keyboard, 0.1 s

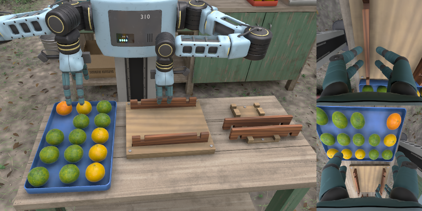R -238 489 653, 0 100 0, -10 0 100, 112, tips 19 -66 131, 19 66 131, -19 66 131, -19 -66 131. L 38 611 771, 2 100 3, 9 2 -100, 28, tips 19 22 130, 19 -22 131, -19 -22 131, -19 22 131. Base. Camera 692, 2 65 76, 100 -3 0

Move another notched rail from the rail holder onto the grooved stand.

L> d24 r1 s5 z2
